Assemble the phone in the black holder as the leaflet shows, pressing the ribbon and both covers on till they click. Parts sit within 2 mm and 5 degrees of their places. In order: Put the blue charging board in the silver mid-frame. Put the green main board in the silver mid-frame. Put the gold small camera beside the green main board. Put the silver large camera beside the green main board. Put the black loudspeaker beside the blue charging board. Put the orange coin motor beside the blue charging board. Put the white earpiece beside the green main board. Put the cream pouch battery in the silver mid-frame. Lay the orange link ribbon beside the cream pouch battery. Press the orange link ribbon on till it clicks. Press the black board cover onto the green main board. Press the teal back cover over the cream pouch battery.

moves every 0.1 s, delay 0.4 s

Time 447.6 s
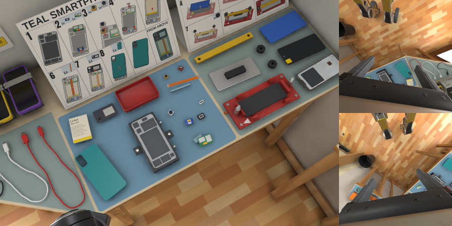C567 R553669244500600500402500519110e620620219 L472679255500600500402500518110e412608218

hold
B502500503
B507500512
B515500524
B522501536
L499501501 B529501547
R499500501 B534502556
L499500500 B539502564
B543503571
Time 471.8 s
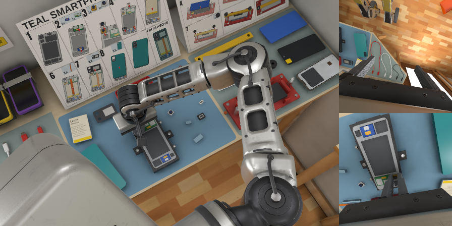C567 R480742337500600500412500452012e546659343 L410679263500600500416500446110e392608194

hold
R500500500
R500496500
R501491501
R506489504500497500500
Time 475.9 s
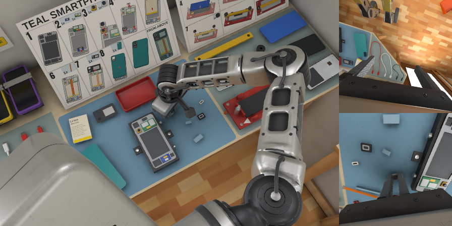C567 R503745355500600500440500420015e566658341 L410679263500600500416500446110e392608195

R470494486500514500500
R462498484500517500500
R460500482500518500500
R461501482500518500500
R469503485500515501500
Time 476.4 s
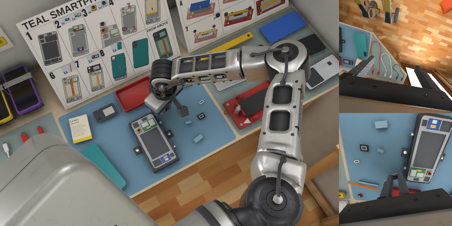C567 R498737352500600500433500426015e565655341 L410679263500600500416500446110e392608194

R478505490500510501500
R488506495500505501500
R496505498500502500500
R500503500
hold
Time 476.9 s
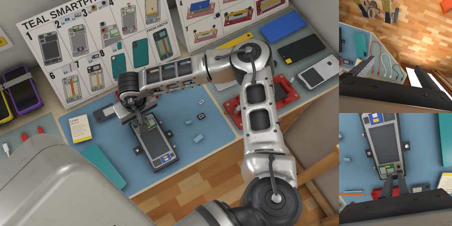C567 R479738343500600500414500449015e547657344 L410679263500600500416500446110e392608194

hold
R500500500
R500501500
R500503500
R500506499e498499500
R500506499
R500505500
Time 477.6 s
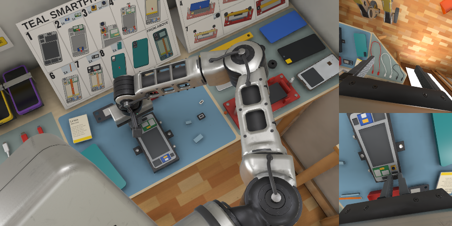C567 R477740342500600500412500452015e544659343 L410679263500600500416500446110e392608194

hold
hold
hold
R500501500500500500510
R500501500500500500506
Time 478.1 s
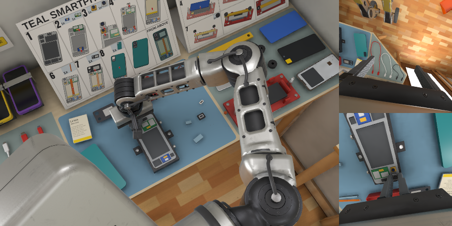C567 R477742342500600500412500452015e543659343 L410679263500600500416500446110e392608194

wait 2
R500499501
R501494501
R505490501
R514489502
R528492505500500500513
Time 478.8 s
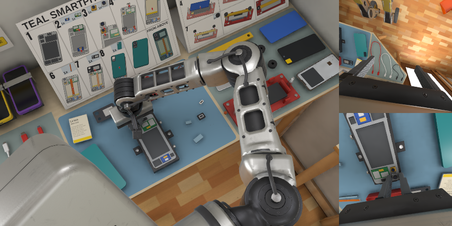C567 R477742342500600500412500452021e543659343 L410679263500600500416500446110e392608194

R542496508500499500500
R551499509
R556500509500499500500
R557500509
R557500510499499500500
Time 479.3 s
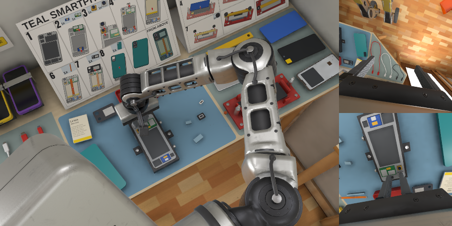C567 R483738343500600500412500452032e550656344 L410679263500600500416500446110e392608194

R554503510
R547506508500499499500
R534508505
R519508503
R508506502
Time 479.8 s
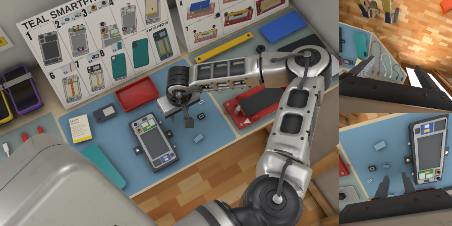C567 R512737349499600500413500450034e578654336 L410679263500600500416500446110e392608194

hold
hold
hold
R499506500500499500500
R500512500
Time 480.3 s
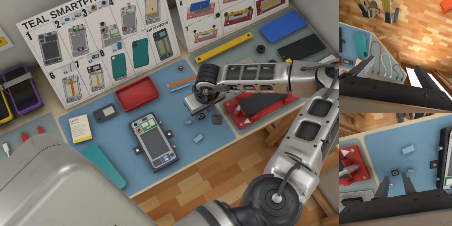C567 R528741351500600500414500449034e589655330 L410679263500600500416500446110e392608194

R500513500
R500510500e496500503
R500508500
R500505501
hold
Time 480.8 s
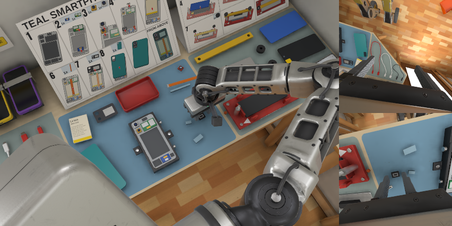C567 R528744351500600500414500449034e588655330 L410679263500600500416500446110e392608194

hold
R500500499500499500483
hold
R500500500
hold
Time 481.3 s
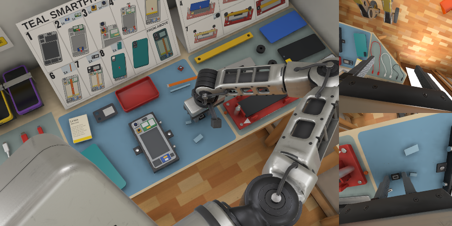C567 R528747351500600500414500449034e587656331 L410679263500600500416500446110e392609194

hold
R500501500
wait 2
R500496500
R500489500
R499481500
R497478497
R492481491500501500500
R486487483
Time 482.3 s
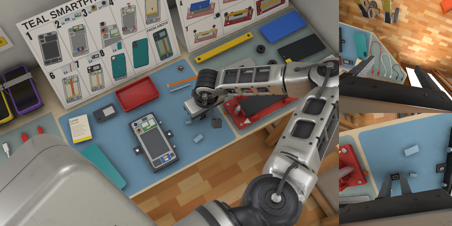C567 R528746351500600500415500448022e588655331 L410679263500600500416500446110e392609194

R477494475
R471498468499501500500
R469500464e474502515
R468500463500501500500e470502516
R468500464e467502516
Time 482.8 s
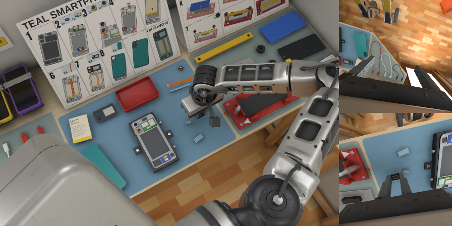C567 R525737347500600500414500449022e588654330 L410679263500600500416500446110e392609194

R469501464500501501500
R469500465499502501500
R470500466
R476503472500501500500
R483505480
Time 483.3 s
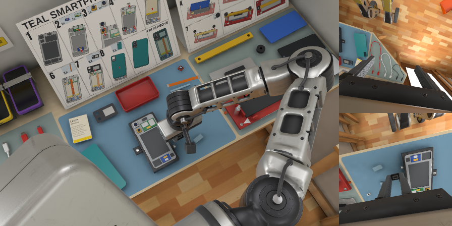C567 R508737329501600500413501450022e574655338 L410679263500600500416500446110e392609194

R491506490
R497506497
hold
hold
hold
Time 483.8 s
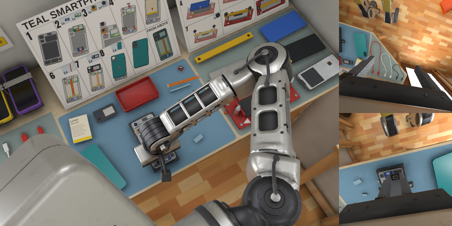C567 R495738313500600500412500452022e556659343 L410679263500600500416500446110e392609194

R500503500
R500506500
R500507500
R500505500
hold
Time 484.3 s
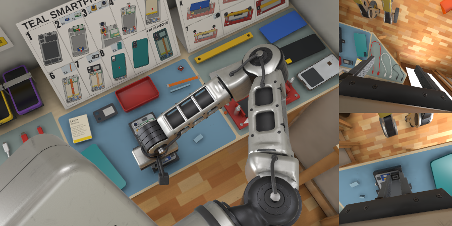C567 R494740313500600500412500452022e555661343 L410679263500600500416500446110e392609194

R500501500
hold
hold
R500501500500500500510
R500501500500500500506
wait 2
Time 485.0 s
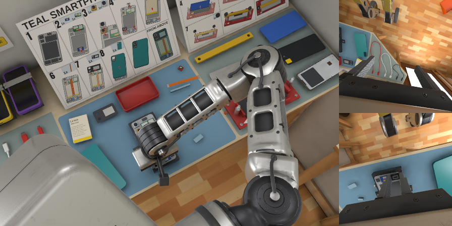C567 R494742313500600500412500452022e554662343 L410679263500600500416500446110e392609194

R501498501
R501494501
R503490503500503500500
R509489507500509500500
R519492515500517500493
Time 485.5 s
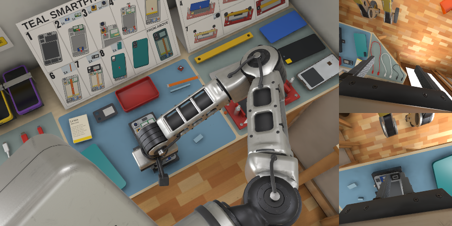C567 R494742312500600500412500452028e554662343 L410679263500600500416500446110e392609194

R529496523500525500500
R536499528500531500500
R539500530500533500500
R540501531500534500500e545491480
R539501532500534500500
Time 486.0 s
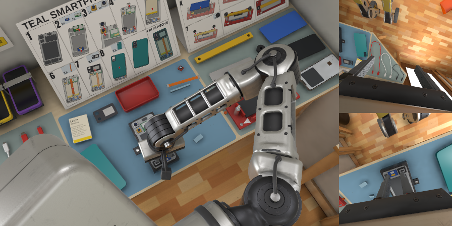C567 R500738317500600500405500469021e561659342 L410679263500600500416500446110e392609194

R539500532500534500500
R540500531500534500500
R540500531500535500500
R539500531500534499500
R537502529500532499500
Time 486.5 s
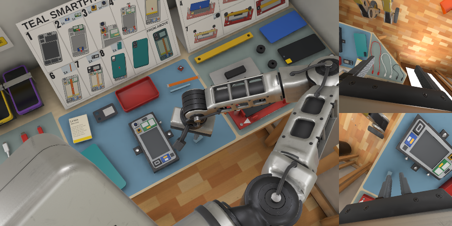C567 R520738334500600500404500530021e585656332 L410679263500600500416500446110e392608194

R532505525500528500500
R523507519501520500500
R513508511501511500500
R506506505500505500500
R502503501
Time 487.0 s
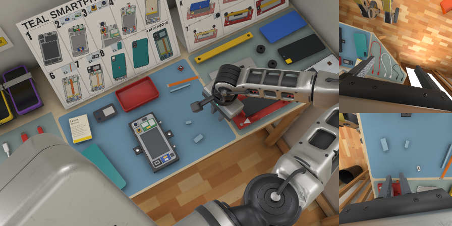C567 R542739351500600499443500582021e600654320 L410679263500600500416500446110e392609194

hold
hold
hold
hold
R500506500
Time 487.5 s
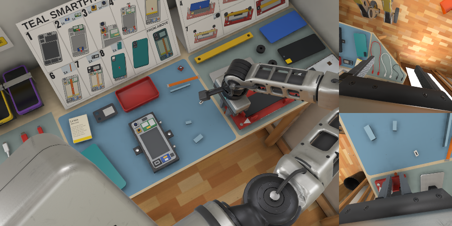C567 R546741354500600500453500588021e601654319 L410679263500600500416500446110e392608194

R500512500
R500513500
R500511500
R500508500
R500505500
hold
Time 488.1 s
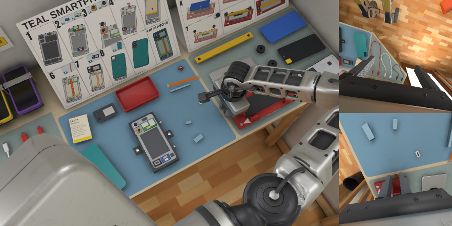C567 R546744354500600500452500588021e600654320 L410679263500600500416500446110e392608194

hold
R500500500500500500486
hold
hold
hold
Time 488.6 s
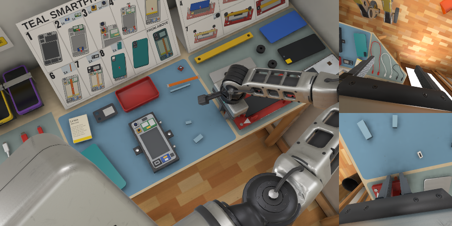C567 R546747354500600500452500588021e599655321 L410679263500600500416500446110e392608194

hold
R500501500
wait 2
R500496500
R500489500
R499481499500499500500
R498478498500498500500
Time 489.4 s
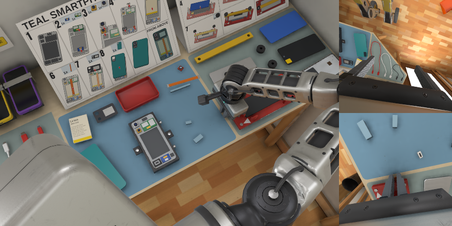C567 R546747354500600500452500588009e599655321 L410679263500600500416500446110e392608194

R492481494500492499500
R486487488500484499500
R477493480500475500500
R472498475500469500500
R469500472500465500500e485499516
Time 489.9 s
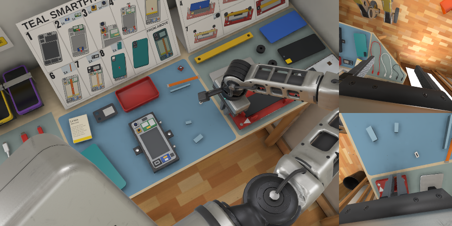C567 R545739352500600500448500585009e601654319 L410679263500600500416500446110e392608194

R468500472500464500500e480500518
R468500472500465500500
R468501471499465500500
R468500472499465501500
R468500472500465500500
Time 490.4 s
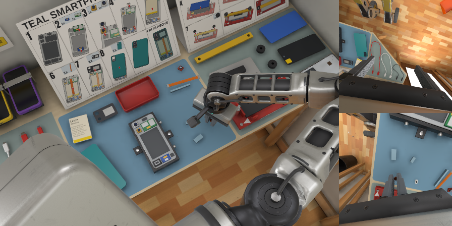C567 R532737341500600500413500550009e597654323 L410679263500600500416500446110e392608194

R469500472500465500500
R470501473500467500500
R476503479499474500500e468502514
R483505485499482500500
R491506492500490501500
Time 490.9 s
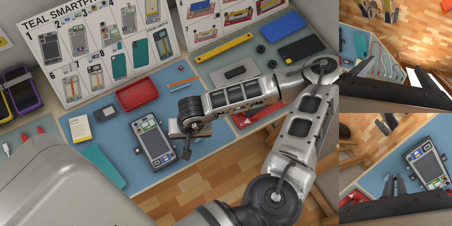C567 R515737326500600500401500487009e583656333 L410679263500600500416500446110e392608194

R497506497
hold
R500501500500500500500
hold
hold
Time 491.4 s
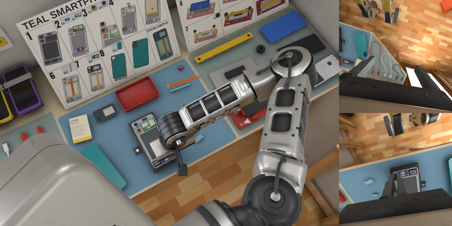C567 R505739318500600500412500452009e569658340 L410679263500600500416500446110e392608194

R500503500
R501506499
R501506499
R500505500
R500503500
hold
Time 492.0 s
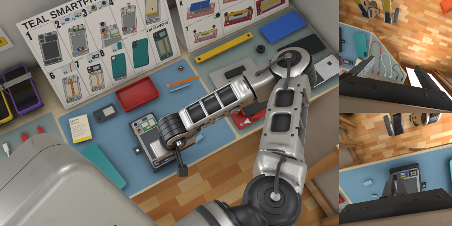C567 R505740317500600500412500452009e569659340 L410679263500600500416500446110e392608194

hold
R500501500500500500506
hold
hold
hold
R501498500
